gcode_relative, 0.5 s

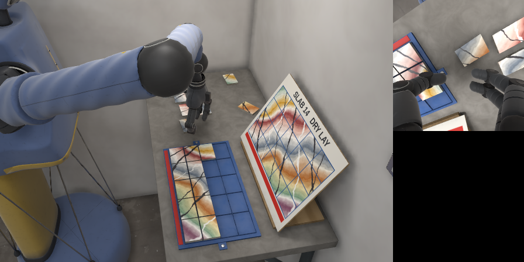R 633 -72 893, 0 0 -100, 44 90 0, 48, tips 0 -36 158, 15 35 161, -15 35 160. Base. Camera 539 -1137 1810, 6 74 -66, 100 -10 -1

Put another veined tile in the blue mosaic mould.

G91 G1 X-20.0 Y98.0 Z-0.2 A0.2 B-0.3 C54.6 S48.0
